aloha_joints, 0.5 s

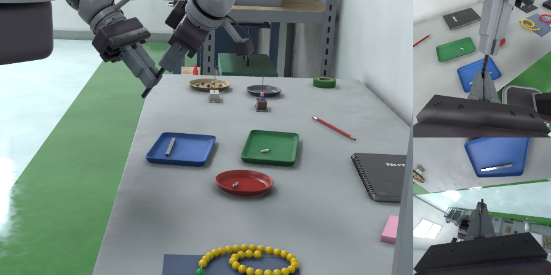R joints 5 44 19 99 75 46 166, 467 -70 976, 10 68 -72, -83 -35 -44, 5. L joints -6 41 44 74 85 47 17, 473 -19 936, 9 -75 -66, -99 0 -14, 6. Torso joints 806. Camera -375 -872 1201, 73 61 -30, 65 -76 3
[-0.104, 0.721, 0.776, 1.291, 1.477, 0.829, 0.293, 0.06, 0.087, 0.764, 0.332, 1.731, 1.312, 0.796, 2.889, 0.05, 0.806]

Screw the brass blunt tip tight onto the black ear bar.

[-0.104, 0.721, 0.776, 1.291, 1.477, 0.829, 0.292, 0.00, 0.087, 0.765, 0.331, 1.730, 1.309, 0.796, 2.899, 0.21, 0.806]
